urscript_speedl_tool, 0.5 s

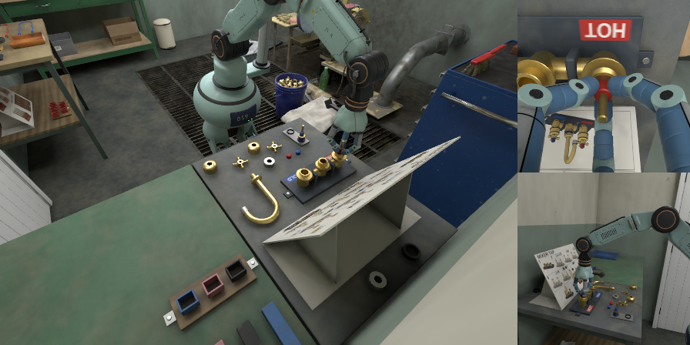R 259 512 594, -1 100 -1, 100 1 8, 10, tips 0 -13 145, 11 6 145, -11 6 145. Base. Camera 600, 0 72 69, 100 0 0

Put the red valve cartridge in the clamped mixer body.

speedl(in_tool([0.000, 0.000, 0.000, 0.00, 0.00, 0.00]), a=5)
rq_move(221)
set_thumb([0.000, -0.040, 0.015])
set_index([0.044, 0.028, 0.024])
set_middle([-0.044, 0.026, 0.023])
set_base([0.000, 0.000, 0.000])
